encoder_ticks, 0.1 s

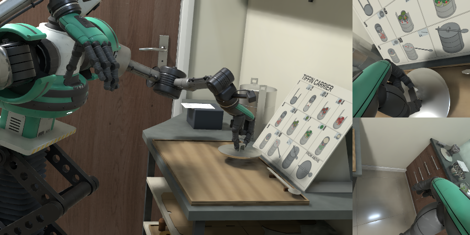R joints 119 100 -56 137 -81 102 -133, 327 -335 311, -1 0 -100, 98 -18 -1, 96, tips 15 -12 123, 21 106 124, 4 106 125, -13 107 122, -28 104 102. L joints 72 40 -59 100 32 -114 100, 569 236 66, 1 0 -100, -49 -87 0, 11, tips 15 -28 124, 15 -64 125, 6 -44 71, -10 -40 63, -21 -39 57. Torso joints 186. Base. Camera 838 -1458 535, -26 94 -23, 95 29 8
3400,3184,1410,3606,1126,3210,531,96,15,-12,123,21,106,124,4,106,125,-13,107,122,-28,104,102,2868,2501,1371,3189,2409,748,3187,11,15,-28,124,15,-64,125,6,-44,71,-10,-40,63,-21,-39,57,186,0,0,2048

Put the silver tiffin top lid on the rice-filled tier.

3400,3183,1411,3607,1126,3210,532,96,15,-12,123,21,106,124,4,106,125,-13,107,122,-28,104,102,2870,2578,1415,3273,2449,734,3139,0,17,-49,117,18,-45,118,6,-43,68,-10,-40,60,-20,-39,55,185,0,0,2048
